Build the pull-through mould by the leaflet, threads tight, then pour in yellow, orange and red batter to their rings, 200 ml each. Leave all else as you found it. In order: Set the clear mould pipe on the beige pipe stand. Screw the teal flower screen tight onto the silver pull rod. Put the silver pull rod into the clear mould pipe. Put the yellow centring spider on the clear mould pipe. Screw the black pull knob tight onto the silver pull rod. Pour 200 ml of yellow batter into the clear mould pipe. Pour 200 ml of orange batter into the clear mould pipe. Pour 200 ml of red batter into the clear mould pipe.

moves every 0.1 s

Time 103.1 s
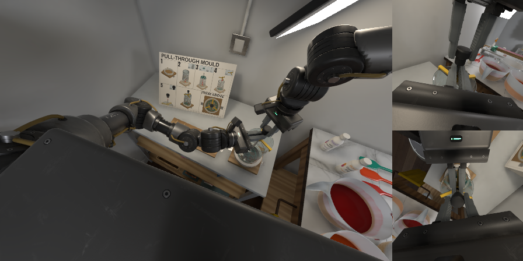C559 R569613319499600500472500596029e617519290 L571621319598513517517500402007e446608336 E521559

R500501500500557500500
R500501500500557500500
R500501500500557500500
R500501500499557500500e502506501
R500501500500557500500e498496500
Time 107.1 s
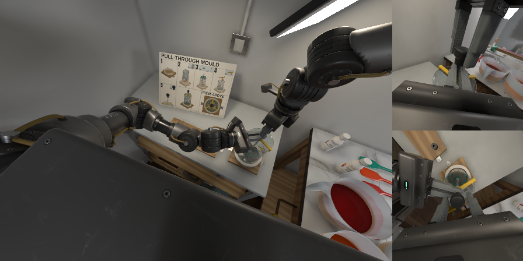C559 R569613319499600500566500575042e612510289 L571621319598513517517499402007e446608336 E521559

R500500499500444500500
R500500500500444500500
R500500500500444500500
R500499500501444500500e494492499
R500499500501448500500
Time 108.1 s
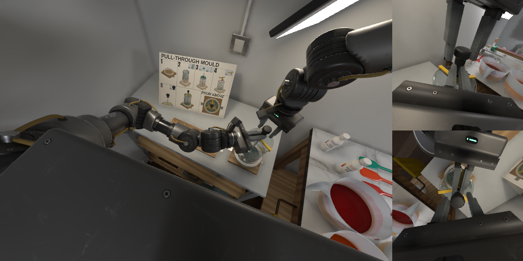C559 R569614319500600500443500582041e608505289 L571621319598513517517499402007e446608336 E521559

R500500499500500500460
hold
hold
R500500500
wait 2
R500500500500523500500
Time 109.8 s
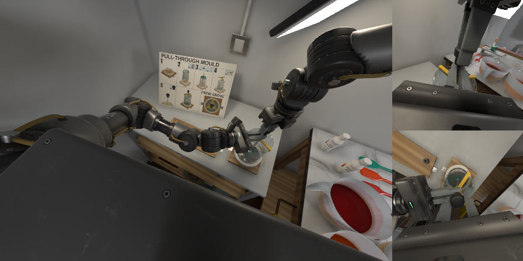C559 R569613319500600501598500519030e613512289 L571621319598513517517500401007e446607336 E521559

R500500501500556500500
R500500501500557500500e502505501
R500500500501557501500
R500500500501557501500
R500500500501556500500e504506500
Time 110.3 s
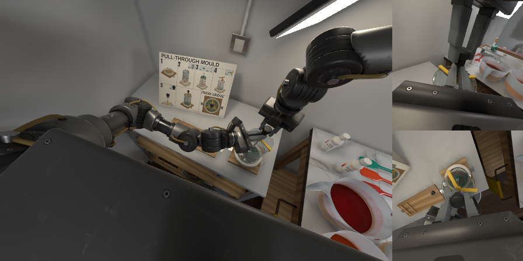C559 R569614318500600500567500426030e615516290 L571621319598513517517500401007e446607336 E521559

R500500501501557500500
R500500501501556500500
R500500501501557500500e504505500
R500500500501556500500
R500500500501557500500
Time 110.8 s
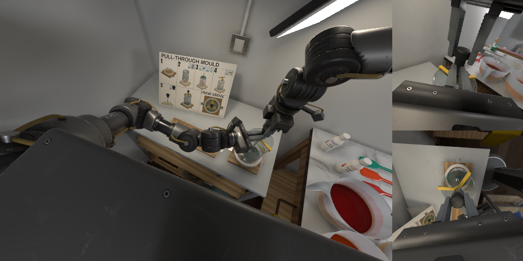C559 R569614319500600500470500405030e616519290 L571621319598512517517500402007e446608336 E521559

R500500500501553500512e503505500
R500500500501533500500
R500500500501512500500
hold
R500500500500496500500
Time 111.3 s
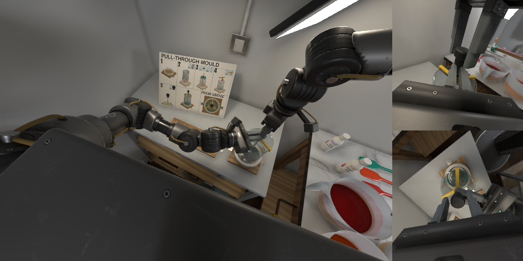C559 R569614319500600500427500431042e617521290 L571621319598512517517499402007e446608336 E521559

R500500500500477500500
R500500500500456500500
R500499499500446500500e497492499
R499499499501444500500
R500500500501444500500
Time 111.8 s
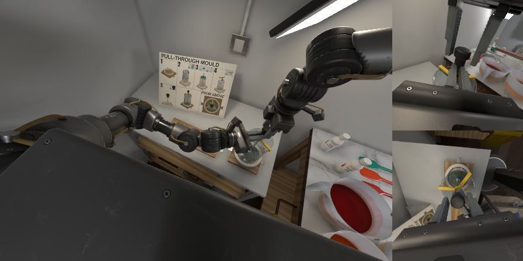C559 R569614319500600501492501400042e616518290 L571621319598513517517499402007e446608336 E521559

R500500500500444500500e495494500
R500500500500443499500
R499500500500444500500
R500500500500443500500e497493499
R501499500501443500500
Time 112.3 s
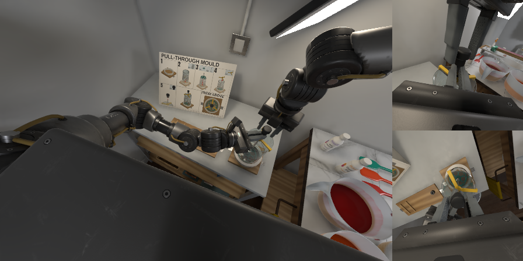C559 R569614319500600500582500443042e615515290 L571621319598513517517499402007e446608336 E521559

R500499500501444500500
R500500500500444500500e496493499
R500500500500444500500
R500500500500444500500
R499500499500443500500
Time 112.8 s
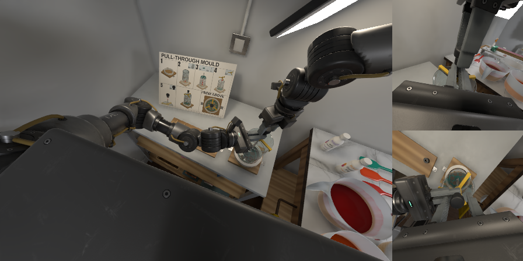C559 R569613319499600500591500541042e613511289 L571621319598513517517499402007e446608336 E521559

R500500499500443500500e494492500
R500500499500443500500
R500499500501444500500
R500499500501444500500
R500500500500443500500e493492500
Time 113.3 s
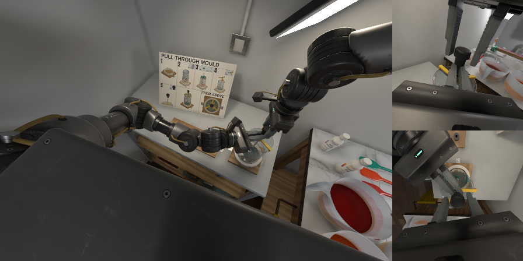C559 R569614319499600501511499599042e611508289 L571621319598512517517499402007e446608336 E521559

R500500500500443500500
R500499500500448500500
R500500499500467500500
R500500500500487500500
R500500500
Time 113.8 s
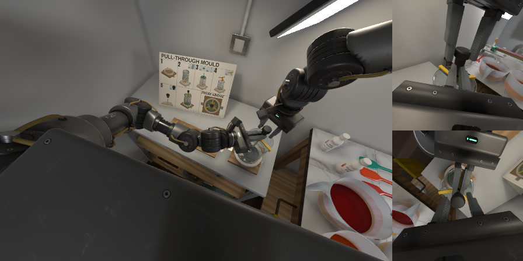C559 R569614319499600500443500582042e609506289 L571621319598513517517500402007e446608336 E521559

R500500500500500500460
R500500500500501500460
R500500500500501500460
R500500500500500500469
hold
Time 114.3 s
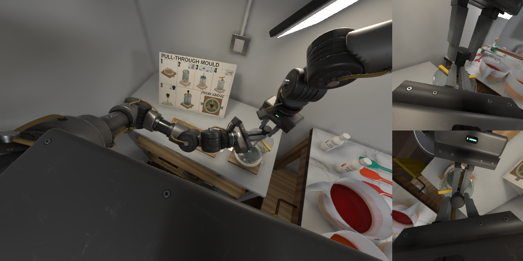C559 R569614319499600500443500582030e609506289 L571621319598513517517499402007e446608336 E521559

hold
R500500499500523500500
R500500499500546500500e502503500
R500500500500556500500
R500500500499557500500
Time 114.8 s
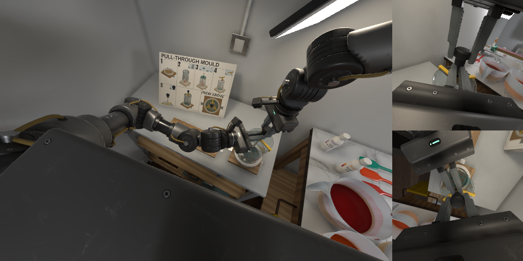C559 R569614319500600500503500600030e609507289 L571621319598513517517499402007e446608336 E521559

R500500500499557500500
R500500500500557500500
R500500500500557500500e504505500
R500500500500556500500
R500500500500556500500
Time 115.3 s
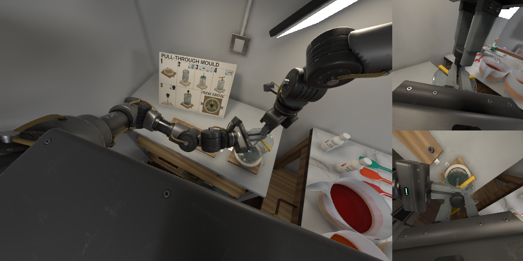C559 R569614319500600500588500548030e612511289 L571621319598513517517499402007e446607336 E521559

R500500500500557500500
R500500500500556500500e504506500
R500500500500557500500
R500500500500557500500
R500500500500557500500e505506500
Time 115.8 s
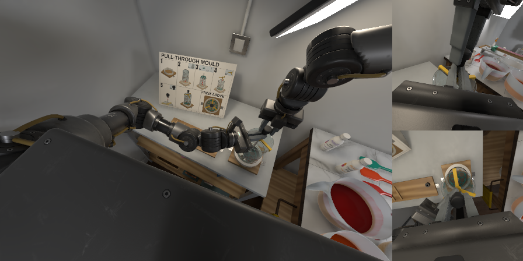C559 R569614318500600499586500449030e615515290 L571621319598513517517500401007e446607336 E521559

R500500500500557500500
R500500500500556500500
R500500500500556500500e504506500
R500500500500557500500
R500500500500557500500
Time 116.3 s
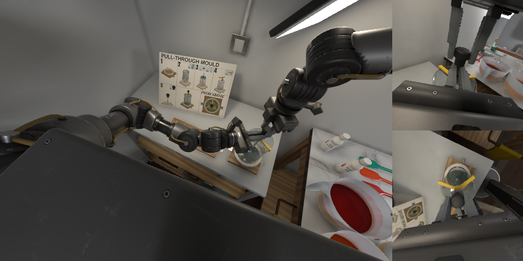C559 R569614319499600499500499400030e616518290 L571621319598513517517500401007e446607336 E521559

R500500500500557500500e503506500
R500500500500556500500
R500500500500552500512
R500500500500533500500
R500500500500513500500
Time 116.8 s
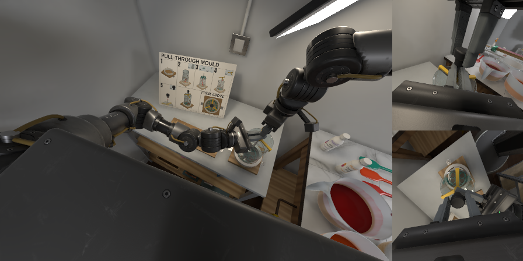C559 R569614319499600500428499431041e618522290 L571621319598513517517500402007e446608336 E521559

hold
R500500500501496500500
R500500500501476500500e498494499
R500499500500456500500
R500499499500446500500
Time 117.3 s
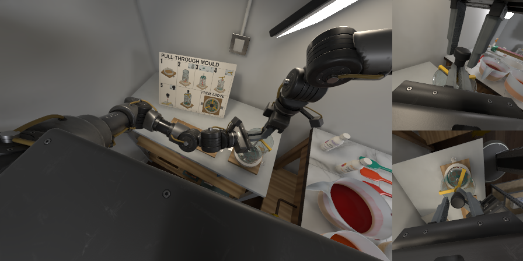C559 R569614319499600500462499407042e617520290 L571621319598513517517500402007e446608336 E521559

R499500500500443500500
R500500500501443500500e495492500
R500500500501444500500
R500500499500444500500
R500500499500444500500
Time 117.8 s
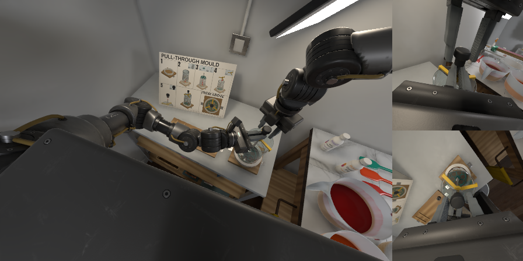C559 R569614319499600499560500420042e616517290 L571621319598513517517500402007e446608336 E521559

R500499500501444500500e496491499
R500500500501443500500
R500500500500443500500
R500500500500444500500e496493499
R500499500500443501500
